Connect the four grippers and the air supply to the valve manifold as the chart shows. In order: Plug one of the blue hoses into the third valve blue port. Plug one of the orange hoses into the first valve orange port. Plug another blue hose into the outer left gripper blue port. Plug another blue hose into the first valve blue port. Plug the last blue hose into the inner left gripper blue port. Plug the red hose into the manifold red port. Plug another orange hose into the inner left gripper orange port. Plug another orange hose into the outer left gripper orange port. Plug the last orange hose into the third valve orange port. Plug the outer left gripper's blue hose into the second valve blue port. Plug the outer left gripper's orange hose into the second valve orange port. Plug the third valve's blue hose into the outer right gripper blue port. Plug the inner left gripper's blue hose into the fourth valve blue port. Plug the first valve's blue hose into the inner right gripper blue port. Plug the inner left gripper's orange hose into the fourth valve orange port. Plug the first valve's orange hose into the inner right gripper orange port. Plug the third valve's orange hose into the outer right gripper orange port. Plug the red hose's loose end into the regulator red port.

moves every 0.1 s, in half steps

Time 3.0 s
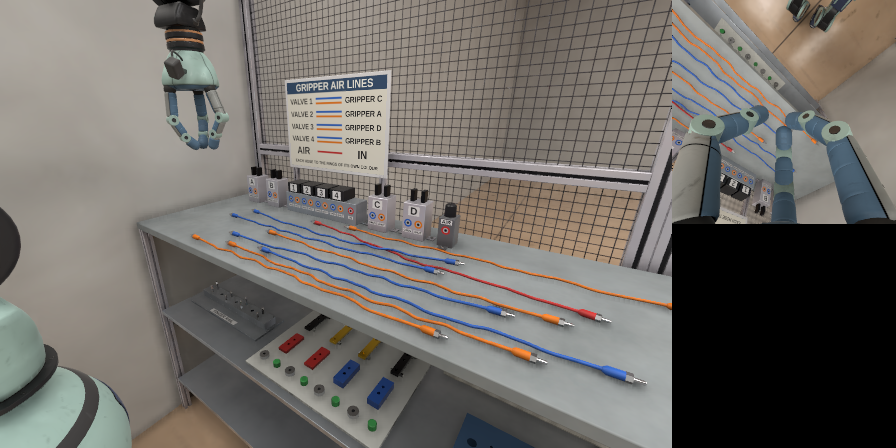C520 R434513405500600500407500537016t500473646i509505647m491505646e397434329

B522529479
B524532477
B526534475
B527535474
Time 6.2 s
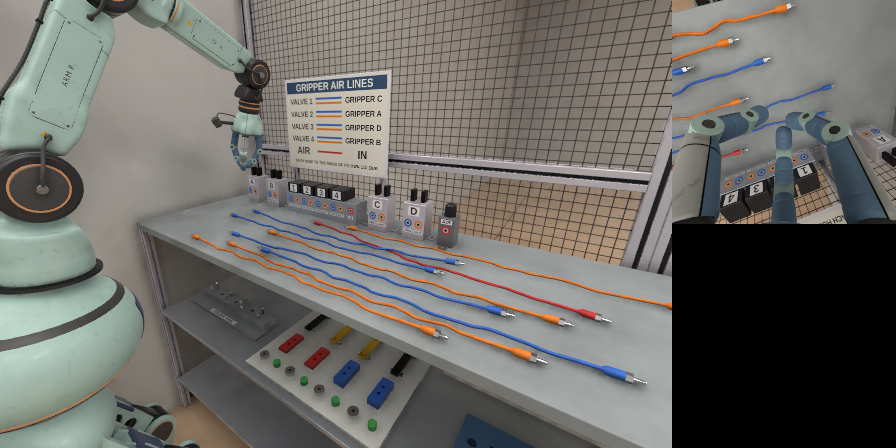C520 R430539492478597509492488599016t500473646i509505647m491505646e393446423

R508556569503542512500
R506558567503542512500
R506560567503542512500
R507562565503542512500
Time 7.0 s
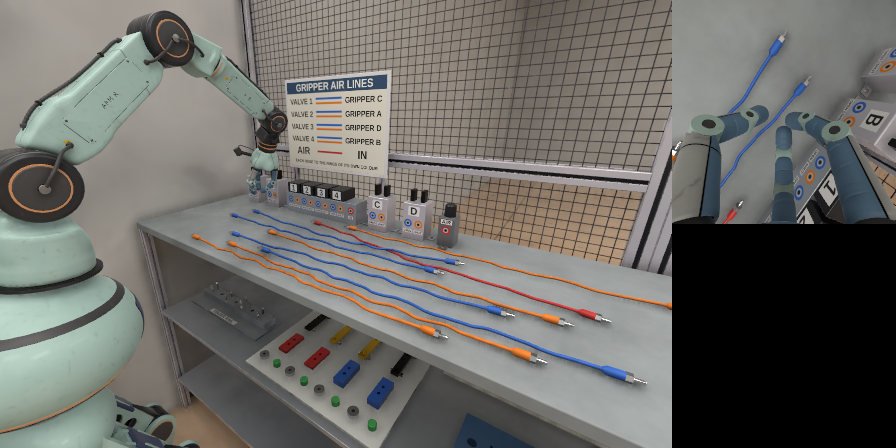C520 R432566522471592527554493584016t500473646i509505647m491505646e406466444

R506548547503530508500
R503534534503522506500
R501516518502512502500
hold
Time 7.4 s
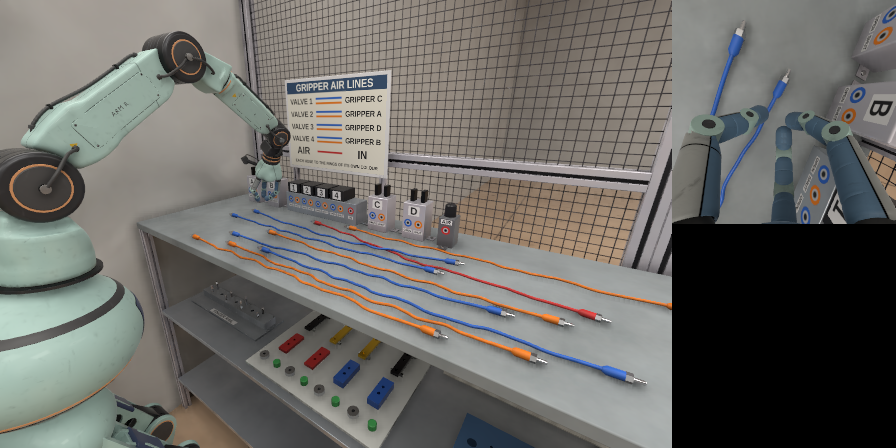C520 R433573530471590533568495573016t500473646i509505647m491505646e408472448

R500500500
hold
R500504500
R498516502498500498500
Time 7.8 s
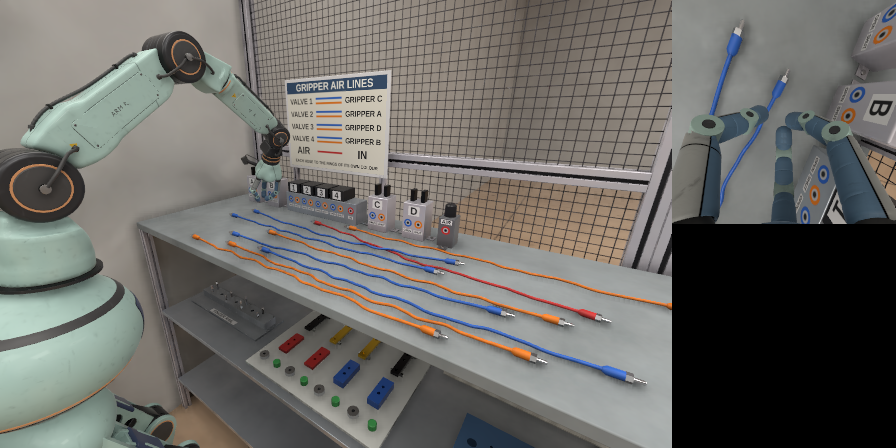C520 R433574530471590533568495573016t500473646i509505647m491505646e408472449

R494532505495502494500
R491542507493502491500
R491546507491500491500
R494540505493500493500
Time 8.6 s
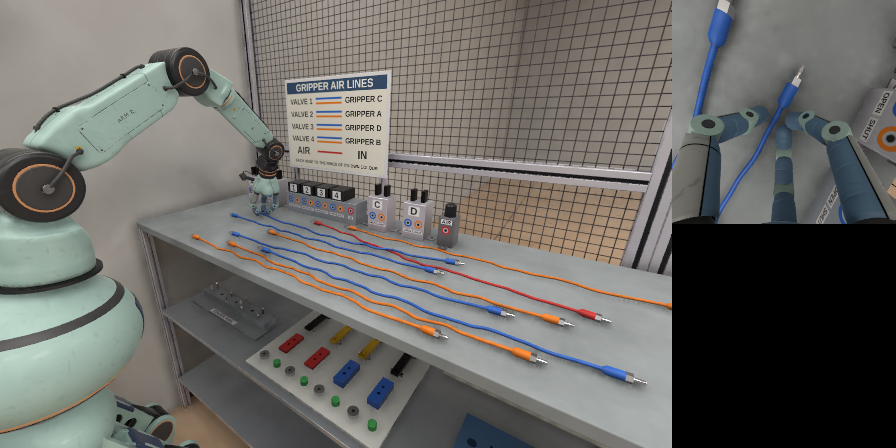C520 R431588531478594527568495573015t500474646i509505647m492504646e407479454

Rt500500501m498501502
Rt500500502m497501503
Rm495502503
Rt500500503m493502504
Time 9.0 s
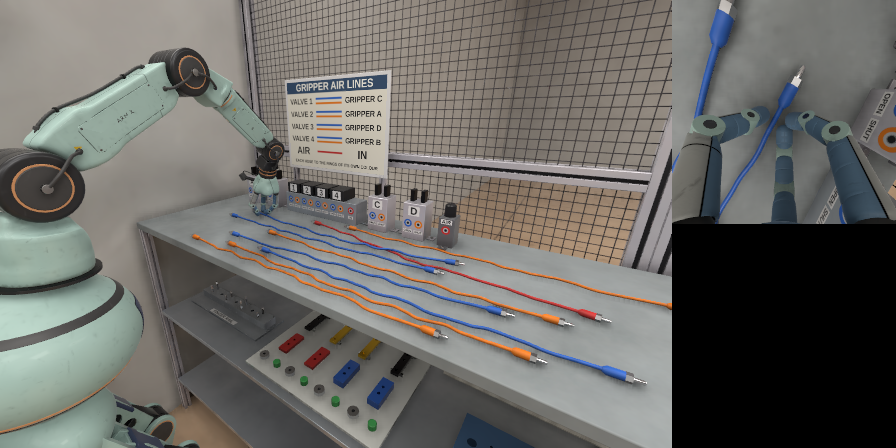C520 R431588531478594527568495573013t500475646i509505647m493505646e407479454

Rt500505500i496498500m503497500
R502512502t500506500
R502512502t500507500i495497500
Rt500506500
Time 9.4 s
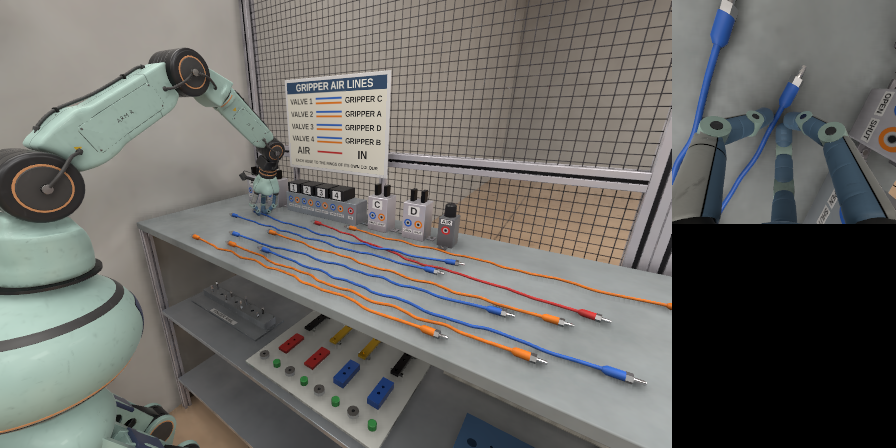C520 R431588531478594527568495573007t500480647i508503648m495503647e407479454

Rt500505500i493497499m505497500
Rt500505500i492497499
Rt500505500
Rt500507499i492498497
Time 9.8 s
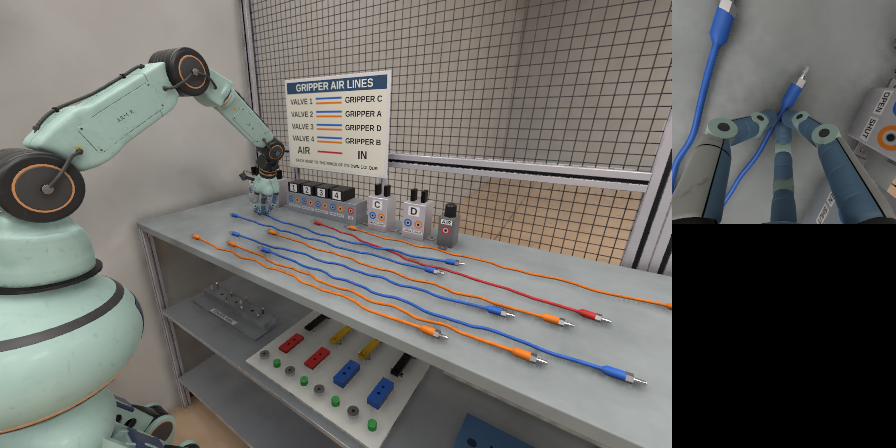C520 R431587531478594527568495573003t500483648i508502650m496501648e407479454

Rt500508499m503500499
Rt500506497i488495493m508496495
Rt500517491i475487482m521488485
Rt500526484i465481470m532482472
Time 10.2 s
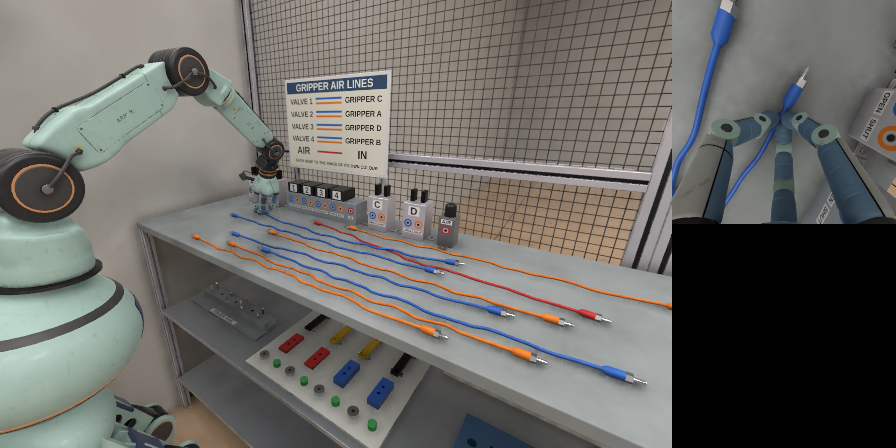C520 R431587531478594527568495573001t500485647i506502649m496502648e407479454

R500510502t500530481i461480463m536480466
R498506502
R498500502
R498490502t500528482
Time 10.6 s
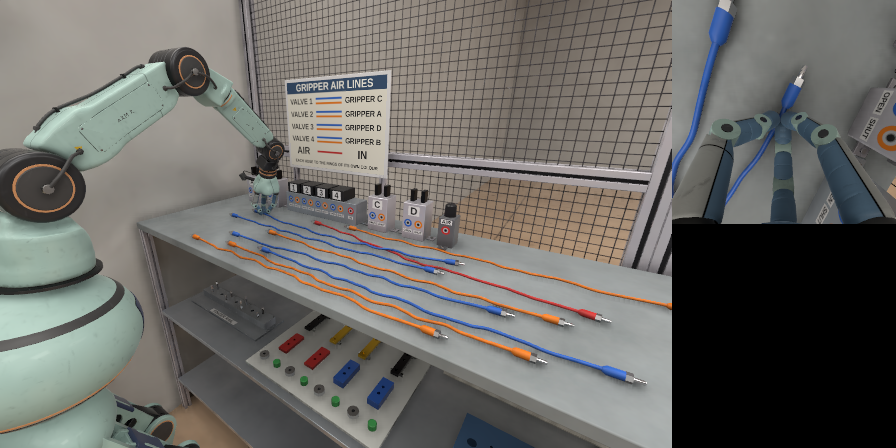C520 R432587531478594527568495573000t500486647i506501649m496501648e407479454

R500478502
R500468500t500525485i466482470m532483472
R500466498t500519490i472486479m525487481
R500466500t500515493i477489485m520490487
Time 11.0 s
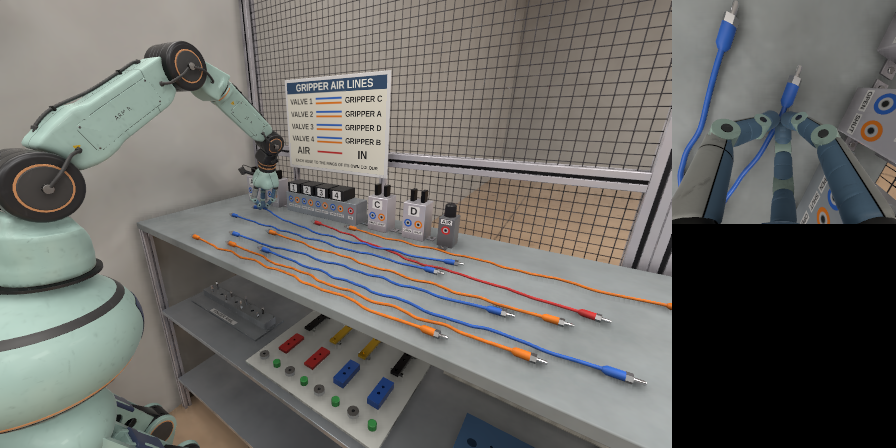C520 R431581531479594527568494573000t500486647i506501649m496501648e406475452

R500472500m520490486
R500484500
hold
hold
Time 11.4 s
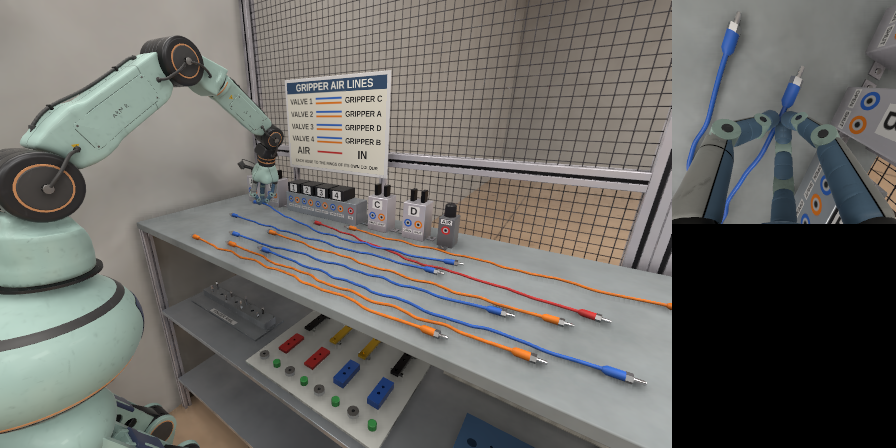C520 R431577531478594527568494573001t500486648i506502649m496501648e405474451

hold
R507492493500512500500
R515484483502524498500
R522478476502532496500
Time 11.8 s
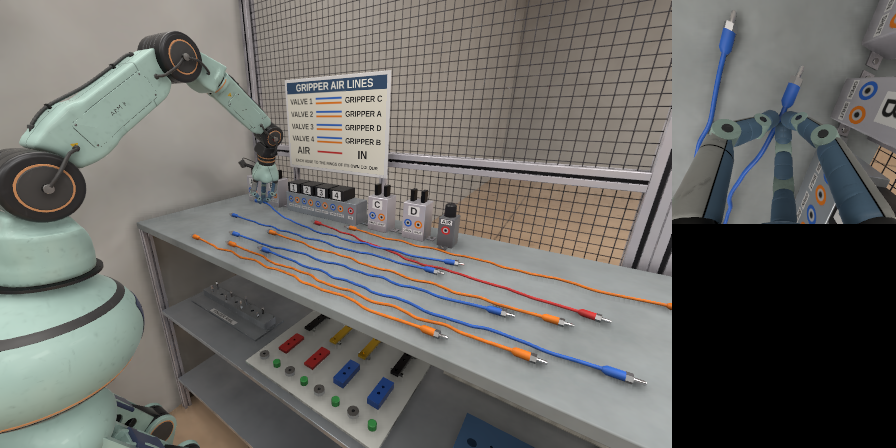C520 R433576530481594530574494567001t500486648i506502649m496501648e405471449

R527474470502538496500
R529474468504540496500
R529476468504542496500t500516491i475488482m522488484
R529478468502542496500t500519490i472486479m525486481
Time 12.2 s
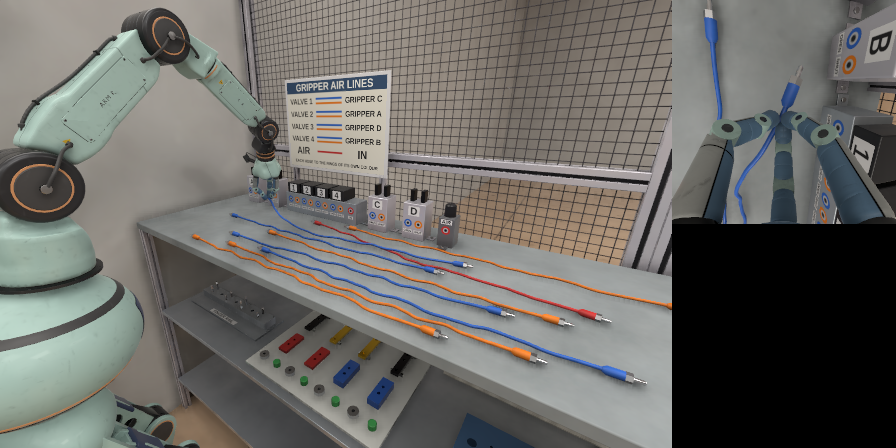C520 R439570523494593536591490541001t500486648i506502649m496501648e403462442

R529480468502542496500t500522487i469484475m528485477
R529484468502544496500t500524485i466483471m531483473
R529488470502544496500t500527483i464481467m533482469
R529492470504542496500t500529481i461480463m535481466
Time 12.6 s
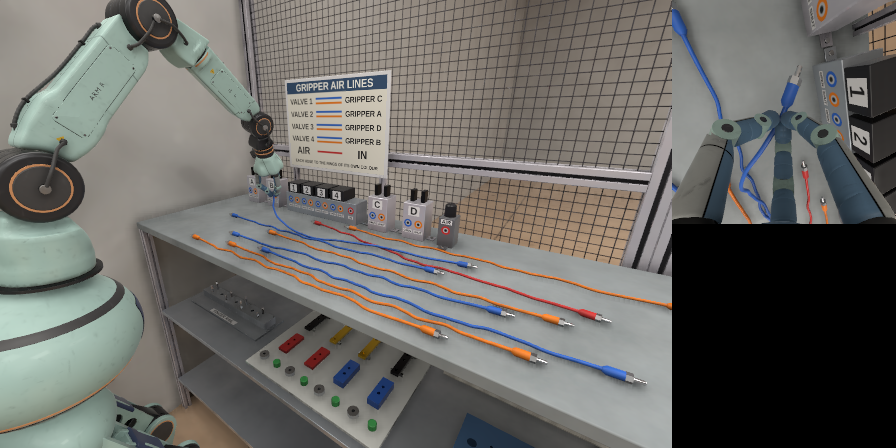C520 R446566516509592538599487509000t500486647i506501649m497501648e400457436

R529498470504542496500
R531502468502542496500
R531506468502542496500
R533506469504544496500
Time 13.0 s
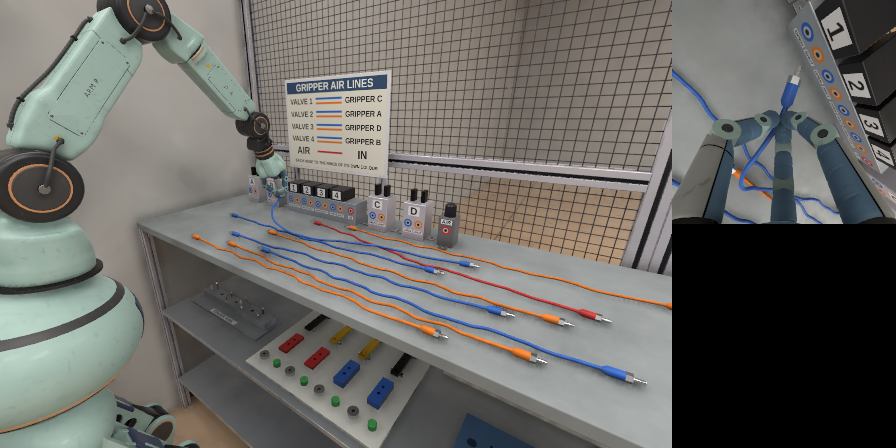C520 R453566509523591536596485477000t500486647i506501649m497501648e399454433

R533508467504544496500
R535510467502542496500t500526483i464482467m532482470
R537516471502542496500t500529481i461480463m535481466
R538524483504542496500
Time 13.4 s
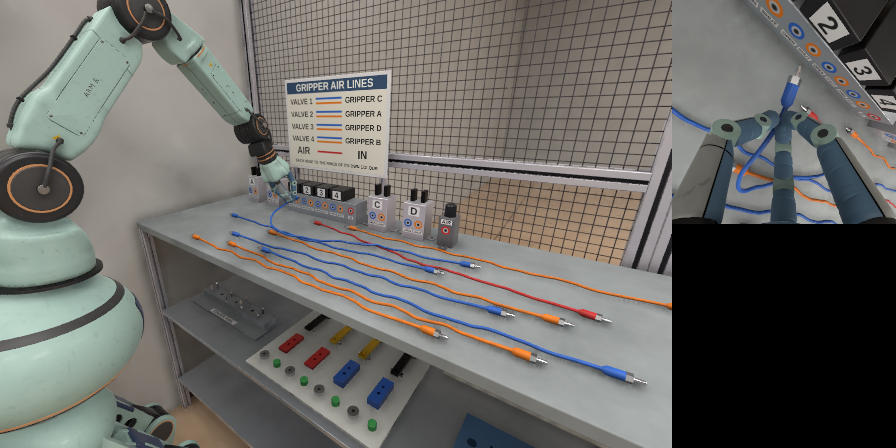C520 R460568503534589530585484451000t500486647i507501649m497501647e400455433

R536530497504538496500
R531532511502528498500
R523530518500518498500
R513518513t500527483i463482467m532482470
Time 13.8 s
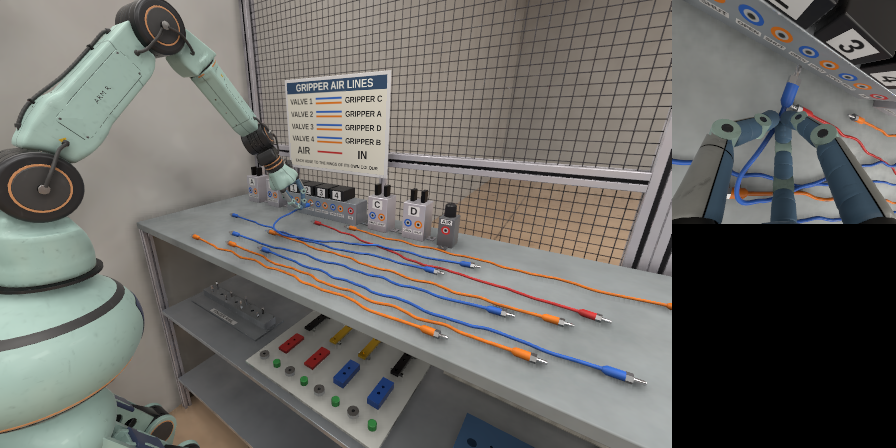C520 R468576503542588522570484430000t500486647i507501649m498501647e404461439

Rt500524485i466483471m530484474
Rt500522487i468485475m527485478
Rt500516492i476489484m520490486
Rt500515492m519490486
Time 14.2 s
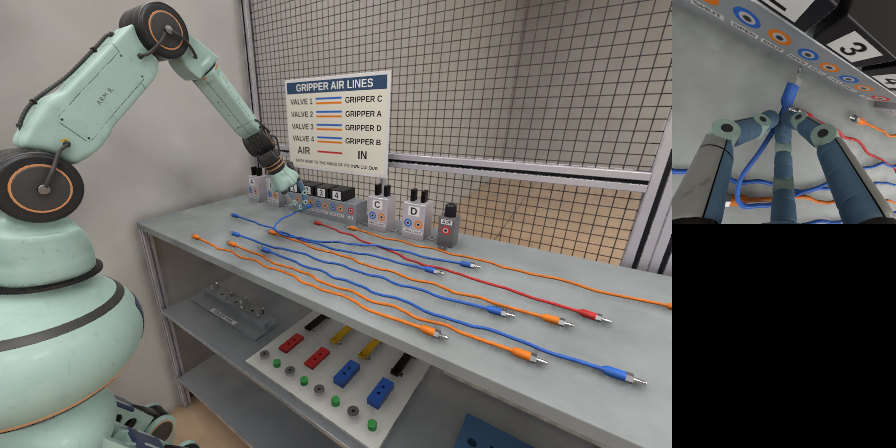C520 R469576504543588521569483430000t500485648i507501649m497500647e404461440

hold
Rt500516492
R504498500502500498500i476490484
R512498505506496497500
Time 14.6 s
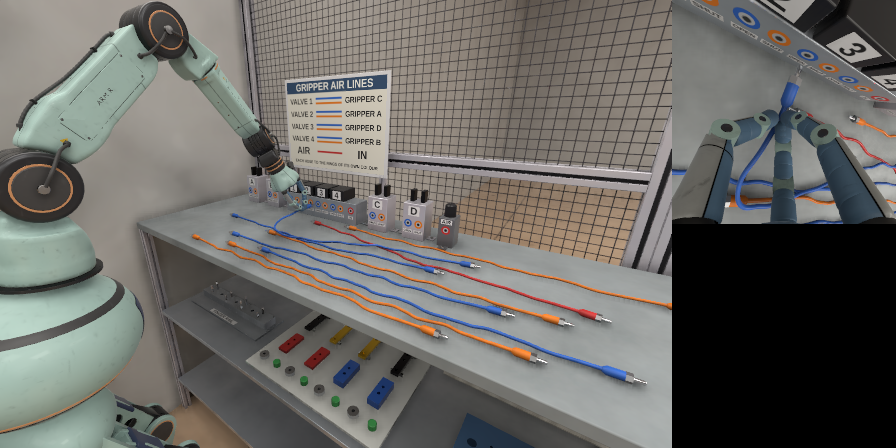C520 R469576504544587522569483430001t500485648i507501649m497500648e404461440

R512498505506494497500
hold
hold
hold
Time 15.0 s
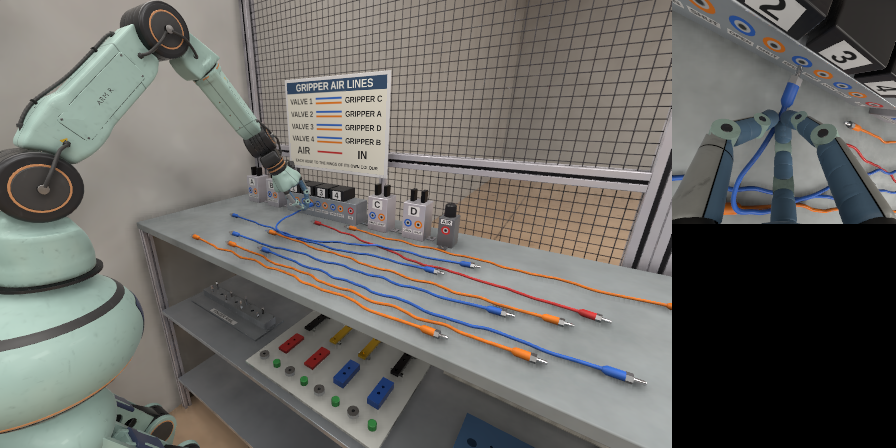C520 R471576504544586525571484431001t500485648i507501649m497500648e404461439

R502504502
R506508504
R506508504
R504504504
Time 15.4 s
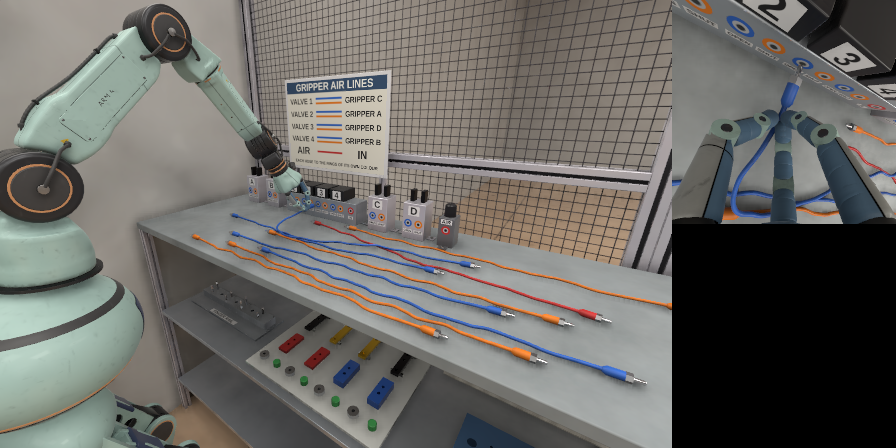C520 R471577505544586525571484431001t500485648i507501649m497500648e405462440

R504502502
R506502502
R506502504
R503500506
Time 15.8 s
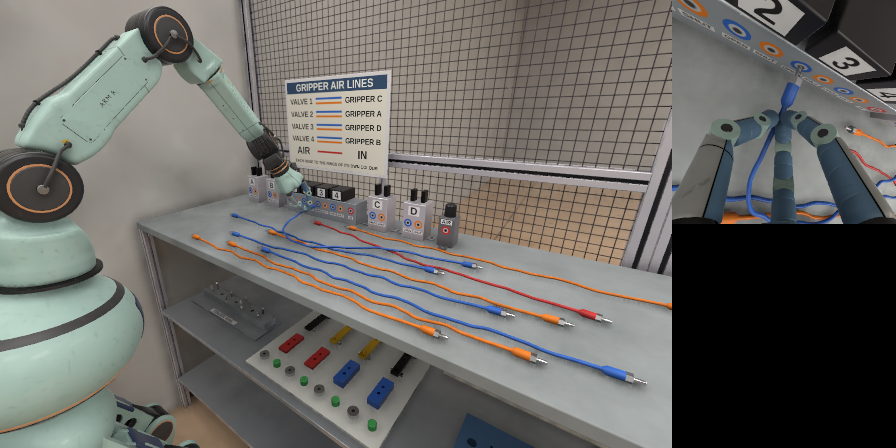C520 R472577506544586525571484431001t500485648i507501649m497500648e406463441

R502498504
hold
hold
hold
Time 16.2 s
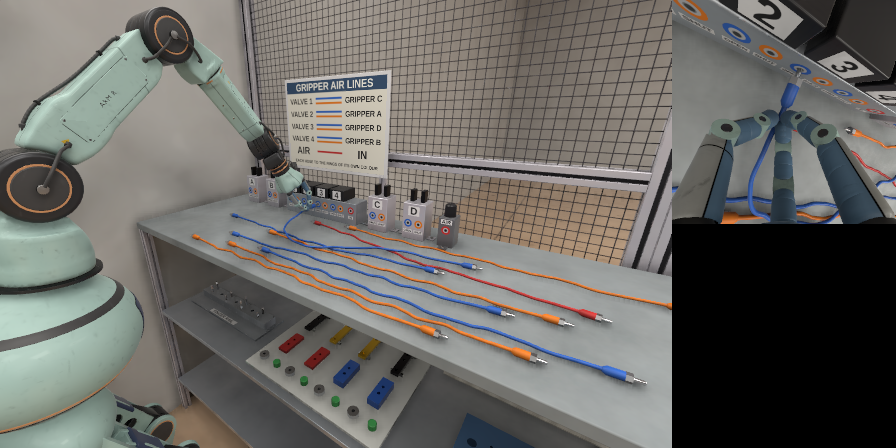C520 R473577506544586525571484431001t500485648i507501649m497500648e406463441

hold
hold
R505500508
R509500513
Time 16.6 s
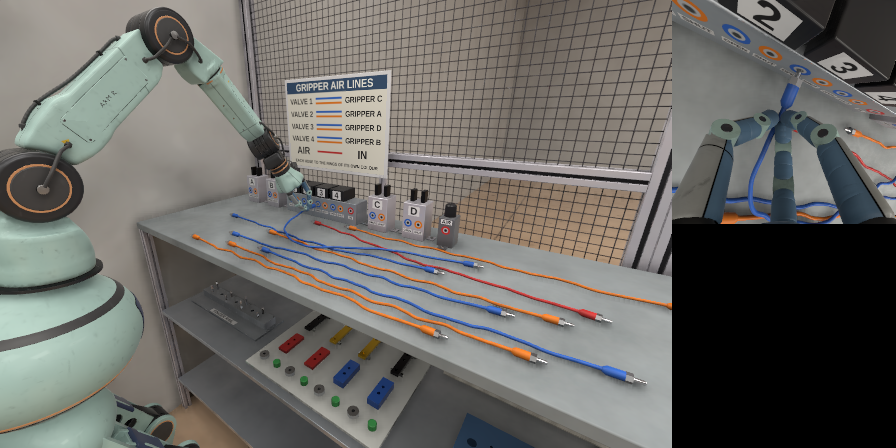C520 R473577507544586525571484431001t500485648i507501649m497501648e406464441

R513500517t500519490i473488481m522488483
R513500517t500521488i470486477m525486480
R514500519t500524486i467484473m528485476
R514500521t500526484i465483469m531483472
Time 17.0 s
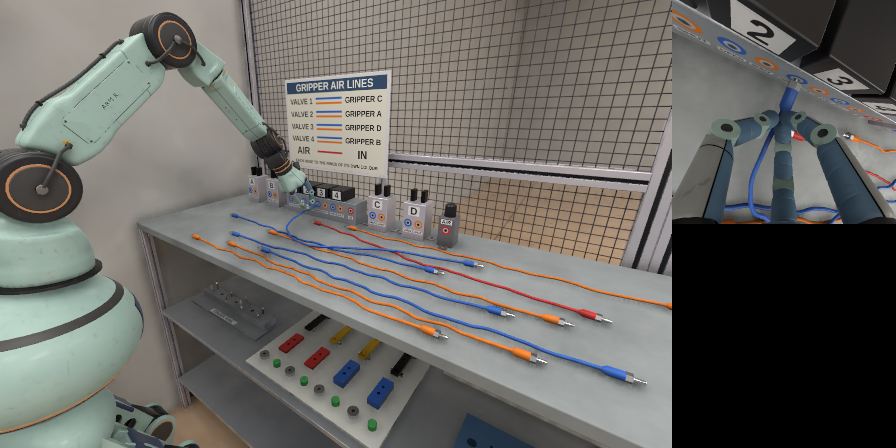C520 R475577509544586525571484431000t500485648i506501649m497500648e407466443

R512500519t500528482i462481465m534482468
R509500513t500529481i461481463m535481466
R503500506
R498502500
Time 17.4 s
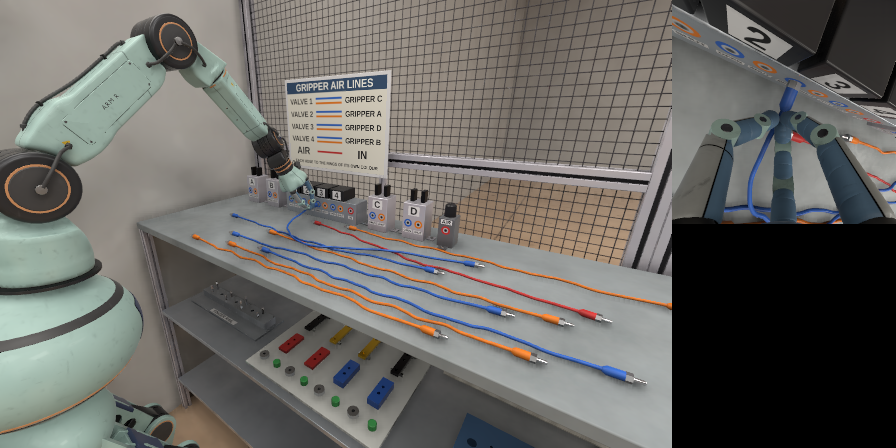C520 R475577509544586525571484431000t500485647i506500649m497500647e407466443

R496502496
R493502491
hold
R496502498t500527484i464482468m532483471
